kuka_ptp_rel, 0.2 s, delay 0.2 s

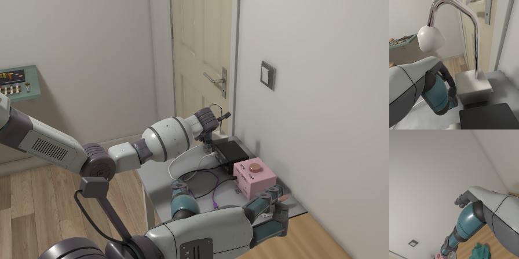R joints 33 68 3 121 -95 44 -101, 626 -307 613, 30 92 -26, 95 -31 2, 119, tips 21 -14 152, 30 130 154, 6 130 155. L joints 47 16 21 59 -39 -83 96, 724 704 36, 24 16 -96, 46 -89 -3, 0, tips 21 -45 133, 27 -72 137, 9 -56 79. Torso joints 551. Base. Camera 540 -753 994, 8 85 -51, 99 -10 -1

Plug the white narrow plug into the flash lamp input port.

R: PTP_REL {A1 0.13, A2 0.01, A3 -0.10, A4 0.06, A5 -0.10, A6 0.02, A7 0.13}
L: PTP_REL {A1 0.01, A2 0.03, A3 0.04, A4 0.05, A5 0.05, A6 -0.02, A7 -0.07}
L: SET_thumb({thumb_x -1.0, thumb_y 5.1, thumb_z 2.0})
L: SET_index({index_x -0.9, index_y -5.4, index_z 2.5})
